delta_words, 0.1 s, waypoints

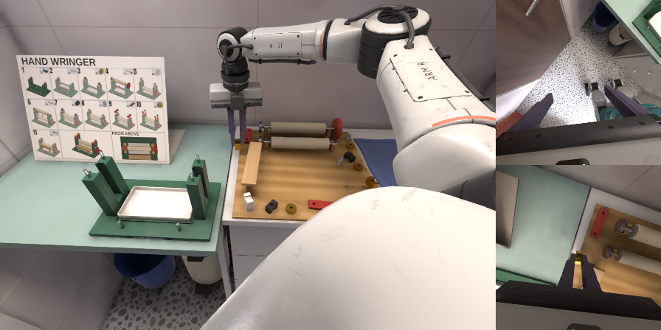R -31 390 544, 0 100 0, 99 0 12, 16. L -388 157 -116, 0 100 0, 67 0 74, 128. Base. Head -48 42. Camera 1334, 0 67 74, 100 0 0

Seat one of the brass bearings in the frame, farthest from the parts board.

R left 56 up 31 near 39 ccw 1 close 8 L right 0 B500500500 E503500
